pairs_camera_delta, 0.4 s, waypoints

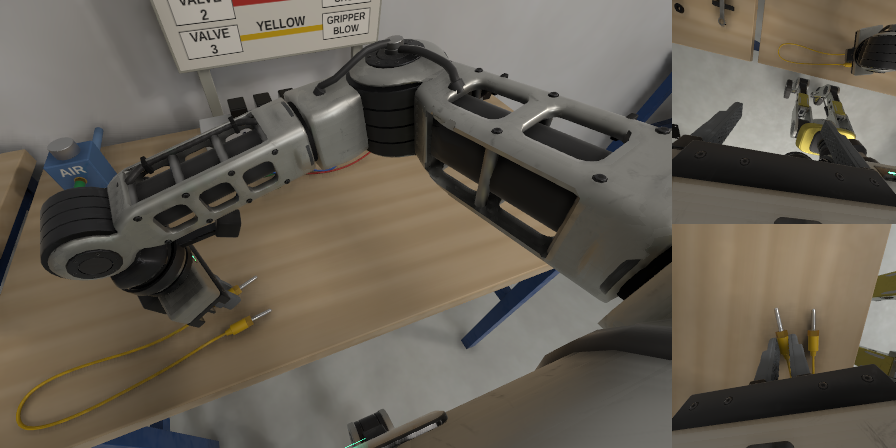R -156 101 432, 22 45 87, 66 59 -47, 14. L -315 68 51, 0 62 78, 94 -27 21, 110. Base. Head -20 52. Camera 434, 0 -62 -78

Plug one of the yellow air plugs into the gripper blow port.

R: position x=+56 y=-73 z=+5 rotation rx=+0.1 ry=-7.1 rz=-9.4 grip=-14 | L: position x=+0 y=+0 z=+0 | base forward=+0 left=+0 turn_left=+0.0
